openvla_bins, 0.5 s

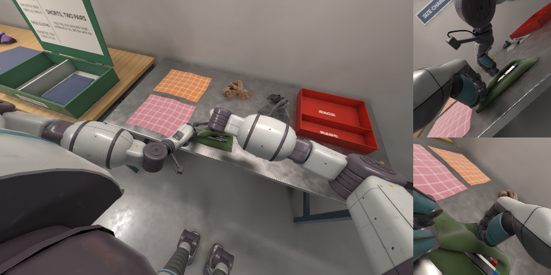R 42 -53 808, 0 51 86, 8 -86 51, 0, tips 22 52 150, 30 67 153, 6 69 153. L -76 -2 733, 15 8 99, -49 87 1, 0, tips 21 -56 150, 32 -64 153, 6 -65 153. Base. Head 24 57. Camera 671, 0 -54 -84

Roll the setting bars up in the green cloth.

129 124 122 128 128 128 0 128 129 128 128 127 128 128 127 128 128 128 128 128 128 128 0 128 128 128 128 128 128 128 128 128 128 128 128 128 128
